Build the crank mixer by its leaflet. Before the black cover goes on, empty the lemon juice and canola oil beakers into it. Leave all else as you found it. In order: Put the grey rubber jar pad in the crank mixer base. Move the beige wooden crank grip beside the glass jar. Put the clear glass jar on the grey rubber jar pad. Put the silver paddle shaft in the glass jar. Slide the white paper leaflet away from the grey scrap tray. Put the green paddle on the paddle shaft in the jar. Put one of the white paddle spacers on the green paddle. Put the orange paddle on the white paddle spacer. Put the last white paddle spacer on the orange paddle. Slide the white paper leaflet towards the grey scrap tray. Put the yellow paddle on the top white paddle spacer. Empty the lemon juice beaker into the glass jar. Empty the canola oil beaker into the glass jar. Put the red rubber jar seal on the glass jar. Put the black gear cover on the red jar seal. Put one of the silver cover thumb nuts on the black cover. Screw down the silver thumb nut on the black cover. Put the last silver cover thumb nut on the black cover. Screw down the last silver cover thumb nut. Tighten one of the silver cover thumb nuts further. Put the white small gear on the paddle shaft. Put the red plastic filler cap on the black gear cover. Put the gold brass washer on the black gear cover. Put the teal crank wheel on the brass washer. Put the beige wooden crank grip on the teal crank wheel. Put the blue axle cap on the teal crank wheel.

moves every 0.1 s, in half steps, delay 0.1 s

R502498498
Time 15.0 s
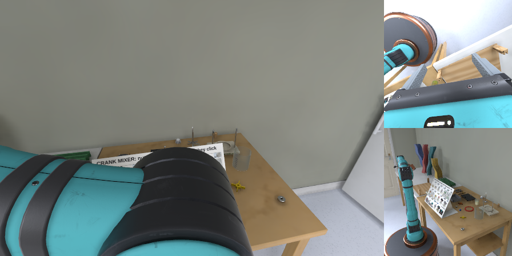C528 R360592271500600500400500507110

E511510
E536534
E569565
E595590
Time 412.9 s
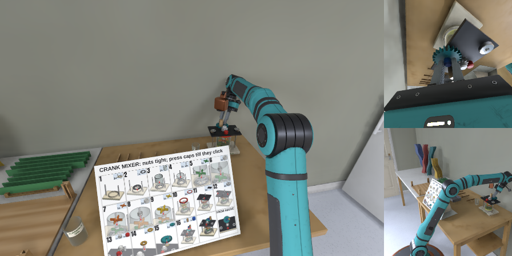C528 R543611474472590468576500435018

hold
hold
hold
hold
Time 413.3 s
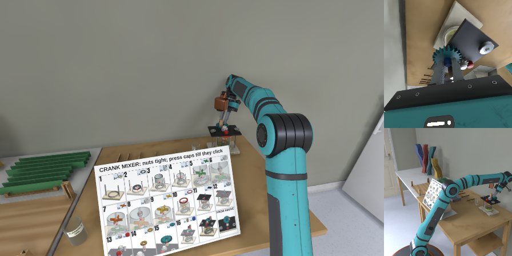C528 R543611474472590467576500435018

hold
hold
hold
R502506499
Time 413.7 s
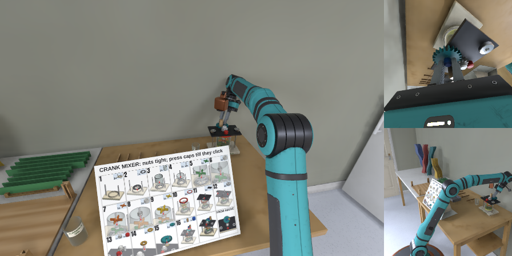C528 R543611474472590467576500435018

R502500499
R502498499
hold
hold
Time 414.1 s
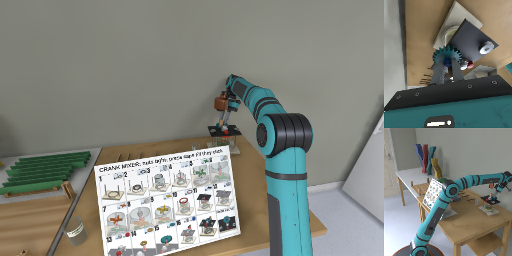C528 R543611474472590467576500435018

hold
hold
R502498499502500499515
R502498499502500499511
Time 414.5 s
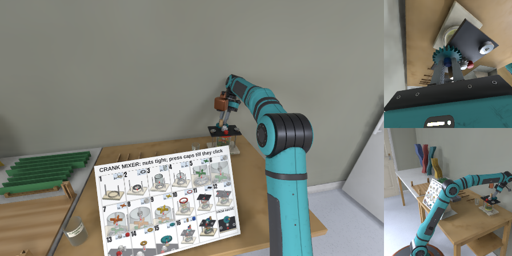C528 R543611474472590468576500435018

hold
hold
hold
hold
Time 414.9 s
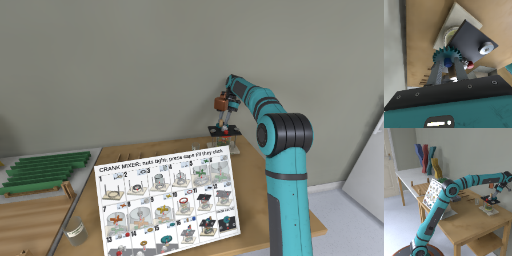C528 R543611474473591468576500435029

hold
hold
hold
hold
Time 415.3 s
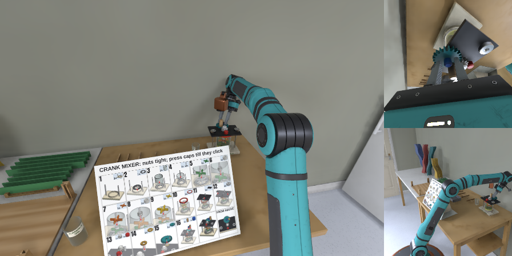C528 R543611474473591468576500435029

hold
hold
hold
hold
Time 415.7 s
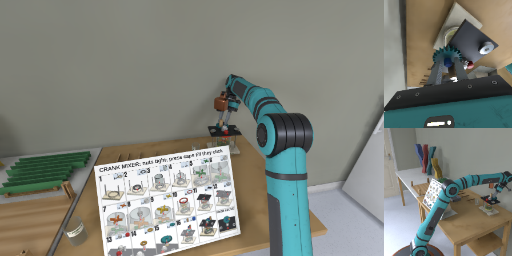C528 R543611474473591468576500435029

hold
hold
hold
hold
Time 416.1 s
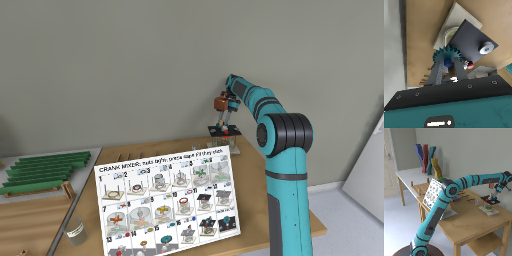C528 R543611474473591468576500435029

hold
hold
hold
hold
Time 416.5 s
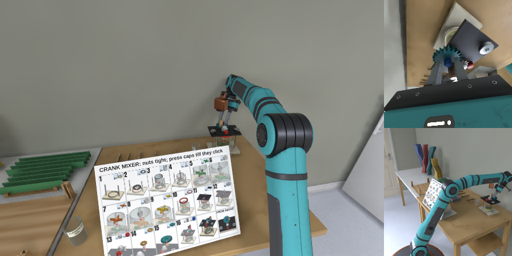C528 R543611474473591468576500435029

hold
hold
hold
hold
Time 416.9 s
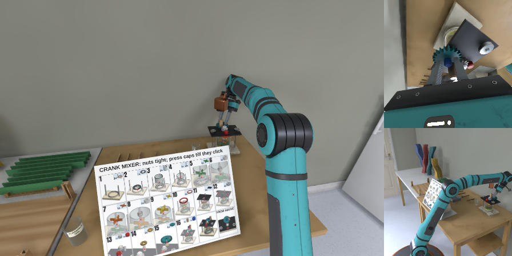C528 R543611474473591468576500435029

hold
hold
hold
hold
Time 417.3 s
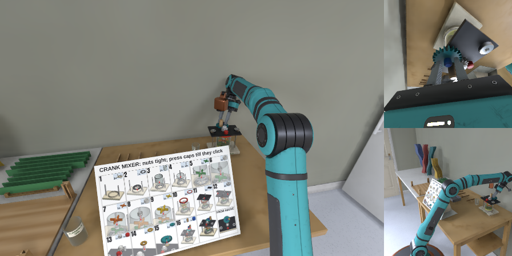C528 R543611474473591468576500435029

hold
hold
hold
hold
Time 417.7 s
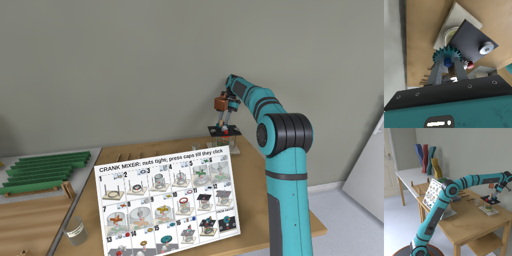C528 R543611474473591468576500435029

hold
hold
hold
hold
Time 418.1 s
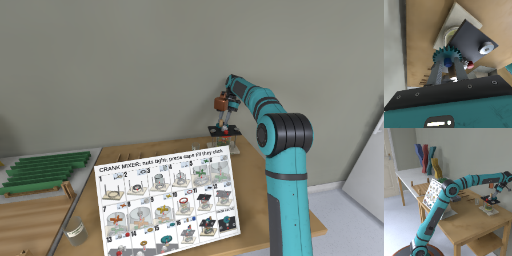C528 R543611474473591468576500435029

hold
hold
hold
hold
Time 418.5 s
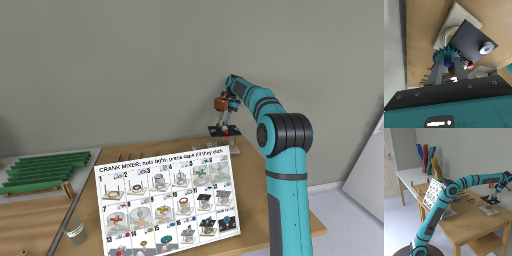C528 R543611474473591468576500435029

hold
hold
hold
hold
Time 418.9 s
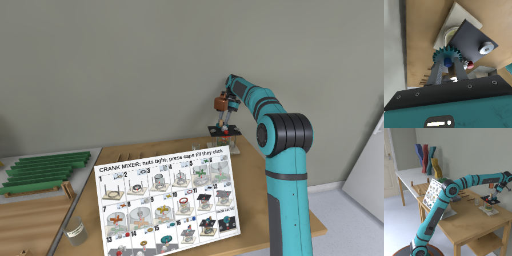C528 R543611474473591468576500435029

hold
hold
hold
hold
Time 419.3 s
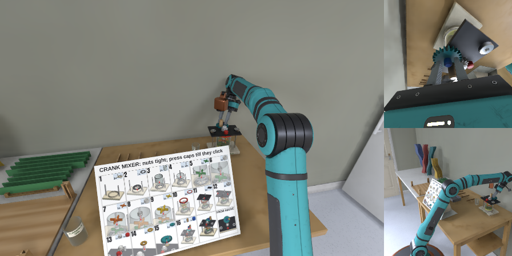C528 R543611474473591468576500435029

hold
hold
hold
hold
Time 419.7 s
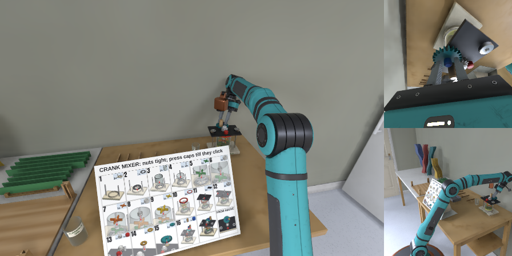C528 R543611474473591468576500435029

hold
hold
hold
hold
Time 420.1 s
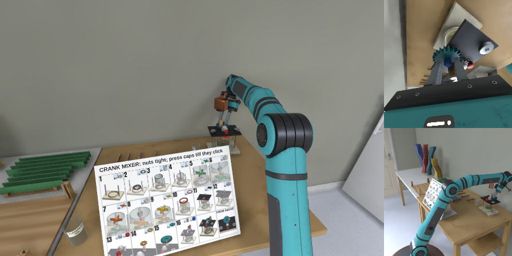C528 R543611474473591468576500435029

hold
hold
hold
hold
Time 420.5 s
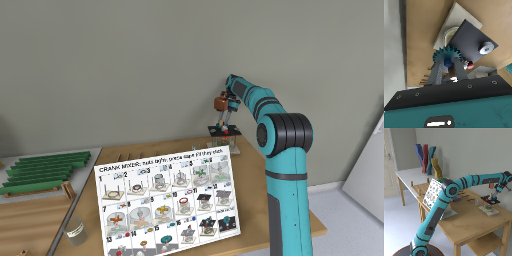C528 R543611474473591468576500435029

hold
hold
hold
hold
